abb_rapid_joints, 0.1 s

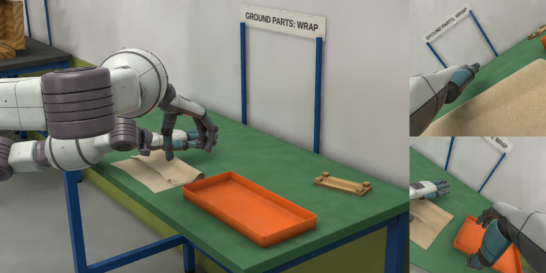R joints -26 105 53 123 61 -61 63, 675 -374 956, 0 -1 -100, 99 -12 0, 89, tips 21 6 153, 34 115 155, 9 115 154. L joints 71 10 -53 91 -11 -63 53, 867 -130 783, 46 -7 -89, -88 12 -47, 35, tips 73 -128 92, 38 -177 119, 6 -189 125. Torso joints 377. Base. Camera -252 -1573 1536, 60 73 -34, 76 -65 -4
T_ROB_R: MoveAbsJ [-26.2,105.5,53.3,122.9,61.0,-61.2,63.3], vmax, fine, tool0;
T_ROB_R: g_MoveTo 88.5;
T_ROB_R: Set_thumb [21.1,6.0,153.1];
T_ROB_R: Set_index [33.7,115.2,154.7];
T_ROB_R: Set_middle [8.8,114.7,154.2];
T_ROB_L: MoveAbsJ [71.2,9.5,-53.2,90.5,-11.1,-62.8,53.3], vmax, fine, tool0;
T_ROB_L: g_MoveTo 35.1;
T_ROB_L: Set_thumb [72.6,-127.8,91.9];
T_ROB_L: Set_index [37.7,-177.4,119.4];
T_ROB_L: Set_middle [6.2,-189.2,125.5];
Set_torso [376.9];
Set_base [0.0,0.0,0.0];

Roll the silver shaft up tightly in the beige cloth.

T_ROB_R: g_MoveTo 70.0;
T_ROB_R: Set_thumb [21.1,17.0,153.1];
T_ROB_R: Set_index [33.8,105.2,154.7];
T_ROB_R: Set_middle [8.8,103.7,154.2];
T_ROB_L: MoveAbsJ [69.9,9.2,-53.3,88.8,-12.8,-60.5,54.4], vmax, fine, tool0;
T_ROB_L: g_MoveTo 35.0;
T_ROB_L: Set_thumb [71.7,-127.1,92.7];
T_ROB_L: Set_index [37.5,-177.7,119.4];
Set_base [0.0,0.1,0.0];
